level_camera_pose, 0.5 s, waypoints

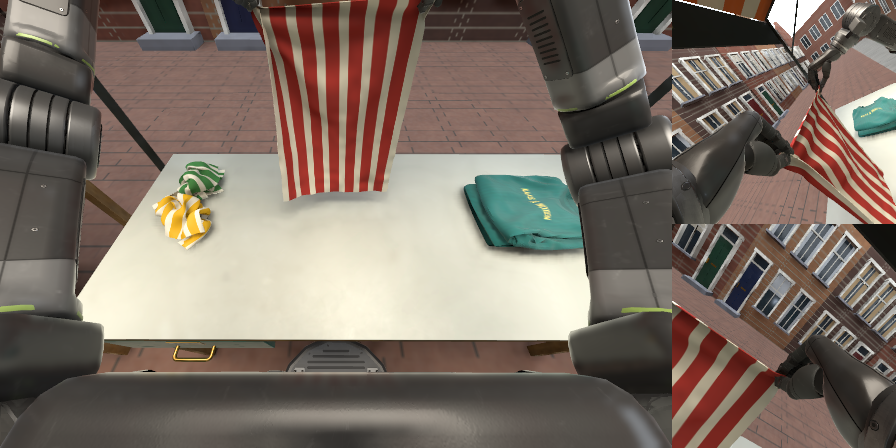R 160 96 567, -5 82 57, -7 -57 82, 0, tips 15 42 125, 21 51 126, 5 49 126, -13 47 122, -28 49 109. L -158 94 569, 53 81 23, -74 58 -34, 0, tips 10 -41 124, 21 -48 125, 1 -55 129, -13 -47 122, -27 -49 110. Base. Head 0 54. Camera 1446, 0 81 58, 100 0 0
R540524392495582557493443582000t500500500i500500500m500500500r500500500l500500500 L461524392553581523426558466000t500500500i500500500m500500500r500500500l500500500 B500500500 E500500

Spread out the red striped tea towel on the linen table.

R540524391495582557493443582000t504532483i499481491m500490495r500501500 L461523392553581523426558466000t509468484i499517492m504516492r500499500 E499500
